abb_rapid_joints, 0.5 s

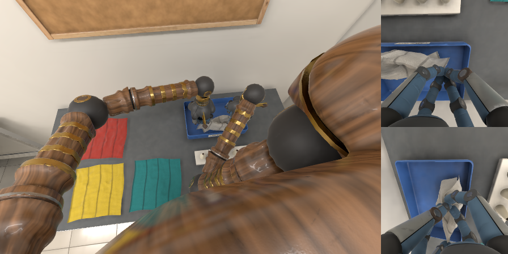R joints -85 22 136 132 -9 -105 -171, 383 -460 951, 19 -8 -98, -38 91 -15, 0, tips 0 11 173, 14 -1 172, 0 30 176, -14 1 171. L joints -10 64 -97 84 64 -81 31, 449 -279 951, 0 0 -100, -39 92 0, 0, tips 0 9 179, 11 1 179, 1 -10 181, -8 -1 183. Torso joints 538. Base. Head -28 64. Camera 90 -31 1761, 38 -20 -90, -46 -89 0
T_ROB_R: MoveAbsJ [-84.9,22.2,135.7,132.4,-9.2,-105.4,-170.9], vmax, fine, tool0;
T_ROB_R: g_MoveTo 0.0;
T_ROB_R: Set_thumb [0.0,10.6,173.4];
T_ROB_R: Set_index [13.5,-0.9,171.9];
T_ROB_R: Set_middle [0.0,29.7,175.7];
T_ROB_R: Set_ring [-14.2,0.8,170.7];
T_ROB_L: MoveAbsJ [-10.3,64.0,-96.9,84.4,64.4,-81.3,31.4], vmax, fine, tool0;
T_ROB_L: g_MoveTo 0.0;
T_ROB_L: Set_thumb [0.0,8.9,179.4];
T_ROB_L: Set_index [11.4,1.4,179.0];
T_ROB_L: Set_middle [1.0,-9.8,181.0];
T_ROB_L: Set_ring [-8.4,-0.7,183.1];
Set_torso [537.9];
Set_base [0.0,0.0,0.0];
Set_head [-27.5,64.1];

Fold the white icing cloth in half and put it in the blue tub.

T_ROB_R: MoveAbsJ [-83.8,17.8,130.9,125.6,-10.5,-106.4,-166.1], vmax, fine, tool0;
T_ROB_R: Set_thumb [0.0,19.4,167.4];
T_ROB_R: Set_index [0.9,0.2,164.3];
T_ROB_R: Set_middle [-0.1,10.2,165.3];
T_ROB_R: Set_ring [-4.5,-0.2,164.7];
T_ROB_L: MoveAbsJ [-11.3,63.2,-98.1,80.6,64.1,-78.5,29.6], vmax, fine, tool0;
T_ROB_L: Set_thumb [0.0,-13.4,164.6];
T_ROB_L: Set_index [-19.2,-0.2,157.8];
T_ROB_L: Set_middle [-0.2,24.5,156.7];
T_ROB_L: Set_ring [30.7,-0.2,157.5];
